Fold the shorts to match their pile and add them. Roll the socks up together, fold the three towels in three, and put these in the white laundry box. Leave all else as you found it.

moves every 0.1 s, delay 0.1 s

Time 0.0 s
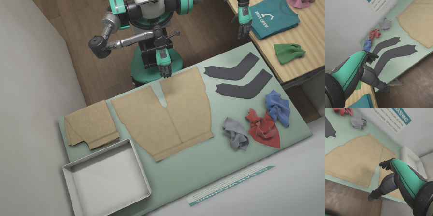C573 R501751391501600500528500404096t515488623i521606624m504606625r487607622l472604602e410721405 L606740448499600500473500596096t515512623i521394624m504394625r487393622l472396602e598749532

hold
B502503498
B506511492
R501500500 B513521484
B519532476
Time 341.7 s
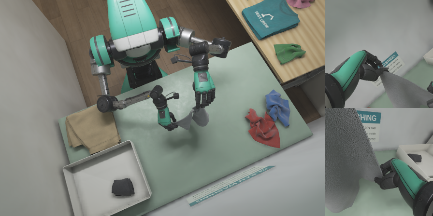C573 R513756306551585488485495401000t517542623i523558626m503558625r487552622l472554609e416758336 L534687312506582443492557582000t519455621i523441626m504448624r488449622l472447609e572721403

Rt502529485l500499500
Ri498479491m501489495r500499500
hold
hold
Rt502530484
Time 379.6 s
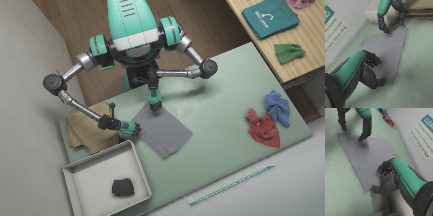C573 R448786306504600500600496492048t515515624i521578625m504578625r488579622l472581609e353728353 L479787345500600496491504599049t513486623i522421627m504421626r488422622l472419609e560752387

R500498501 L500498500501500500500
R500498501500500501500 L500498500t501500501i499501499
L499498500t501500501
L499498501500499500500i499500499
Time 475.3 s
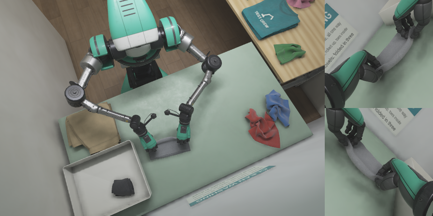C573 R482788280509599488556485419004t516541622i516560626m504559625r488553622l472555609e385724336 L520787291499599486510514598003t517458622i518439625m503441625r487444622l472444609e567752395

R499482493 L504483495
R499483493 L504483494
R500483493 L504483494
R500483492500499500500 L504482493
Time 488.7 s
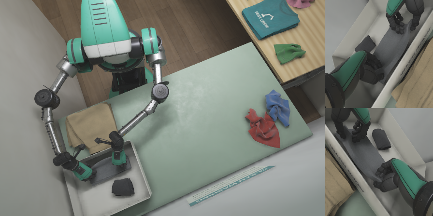C573 R391788245495600505573507432020t515529624i521564625m504564625r487565622l472567609e341736335 L431788261500600507508493599020t515471624i521436625m504436625r487436622l472433610e491742346

R500497501t500498500i500502500m500502500r500502500l500502500 L499497502t500503500i500498500m500498500r500497500l500497500
R500495500t500498500i500502500m500502500r500502500l500503500 L500495501i500498500m500498500
R500493500t500498500e501494500 L501492499
R500489499e502492499 L501489499
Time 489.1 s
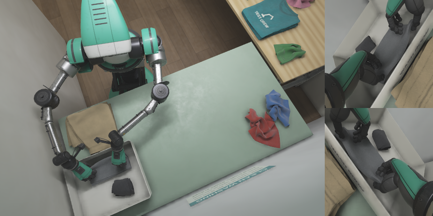C573 R391787246495600505573507432026t515527624i521567625m504567625r487568622l472570609e341735335 L431787262500600507508493599026t515474624i521433625m504433625r487432622l472430610e491742346

R500485499 L500486499
R501482499 L500483499
R502476497 L501476497
R501472497 L501471497e496483500
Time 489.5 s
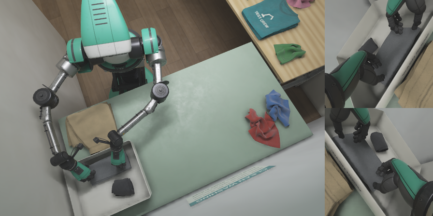C573 R391782245495600505573507432027t515526624i521568625m504568625r487569622l472571609e342732335 L431782261500600507508493599027t515474624i521432625m504432625r487431622l472429610e490740346

R501467498 L502468498
R502464500 L504464501
R504461502 L508461504
R506458505 L513458507500500499500
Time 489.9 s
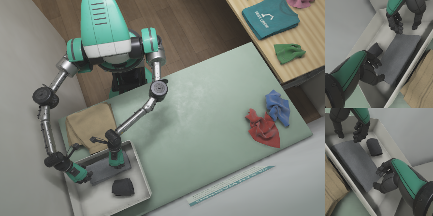C573 R392768244495600505573507432027t515526624i521568625m504568625r487569622l472571609e344728334 L432768260500600507508493599027t515474624i521432625m504432625r487431622l472429610e489733345

R506458507e506480500 L515458509
R505472505e504485502 L510472508
R502489502 L504488504500500500500
hold
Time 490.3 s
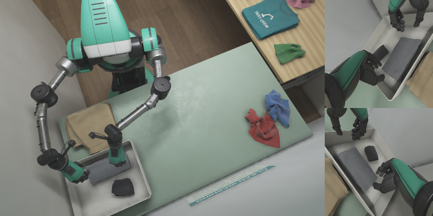C573 R394753246495600504573507432027t515526624i521568625m504568625r487569622l472571609e347721335 L437753263501600507508493599027t515474624i521432625m504432625r487431622l472429610e493726347

hold
L500500500
hold
R500498501
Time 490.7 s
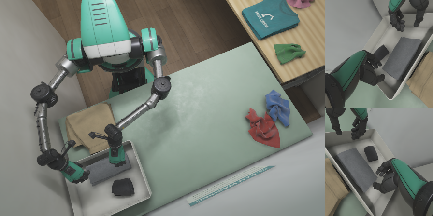C573 R394753246495600505573507432027t515526624i521568625m504568625r487569622l472571609e347721335 L437753263501600507508493599027t515474624i521432625m504432625r487431622l472429610e493726346

R500499501
R500499501
hold
L500499501
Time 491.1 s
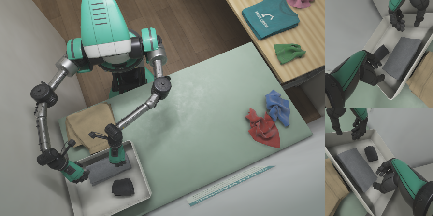C573 R394753246495600505573507432027t515526624i521568625m504568625r487569622l472571609e347720335 L437753263501600507508493599027t515474624i521432625m504432625r487431622l472429610e493726347

hold
B499502501
B498508503
B495516506
B493525510
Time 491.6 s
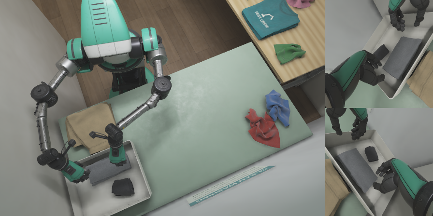C573 R395753246495600505573507432027t515526624i521568625m504568625r487569622l472571609e348720335 L438753264501600507507493599027t515474624i521432625m504432625r487431622l472429610e494726347

B490534513
B488542516
B485549518
B483554521
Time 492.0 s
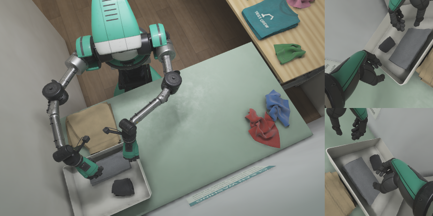C573 R415753251495600505576507435027t515526624i521568625m504568625r487569622l472571609e364720338 L456753270501600507504493600027t515474624i521432625m504432625r487431622l472429610e510726356

B482558523
B481561524
B480564524
B480564525
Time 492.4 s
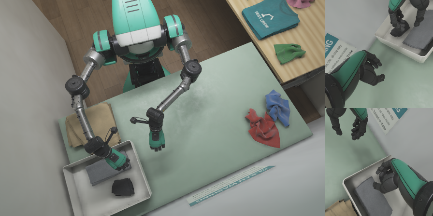C573 R448753262494600504580507440027t515526624i521568625m504568625r487569622l472571609e392720346 L489753284500600507498493600027t515474624i521432625m504432625r487431622l472429610e536726372

B481563525
B481561524
B482558522
B484552520
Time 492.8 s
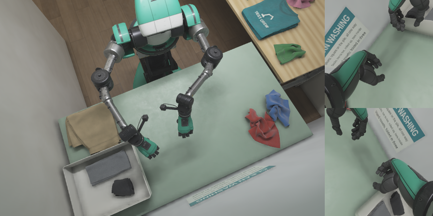C573 R484753277494600504584507446027t515526624i521568625m504568625r487569622l472571609e422720356 L523753301499600507491493599027t515474624i521432625m504432625r487431622l472429610e564726393

B486546518
B488539515
B491532512
B493523509
